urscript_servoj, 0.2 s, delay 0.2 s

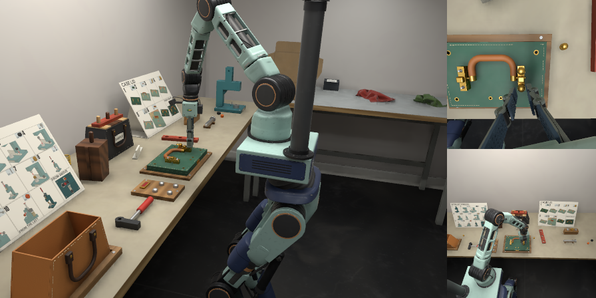R joints 19 41 -18 110 22 33 -69, 418 -253 77, 0 0 -100, 30 -95 0, 24. Torso joints 366. Base. Camera -178 1207 638, 27 -90 -35, -95 -30 4
servoj([0.3261, 0.7077, -0.3142, 1.9148, 0.3808, 0.5789, -1.1956])
rq_move(212)
set_torso([0.366])
set_base([0.000, 0.000, 0.0000])

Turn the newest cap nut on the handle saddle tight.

servoj([0.3397, 0.7155, -0.2987, 1.9077, 0.3666, 0.5739, -1.2403])
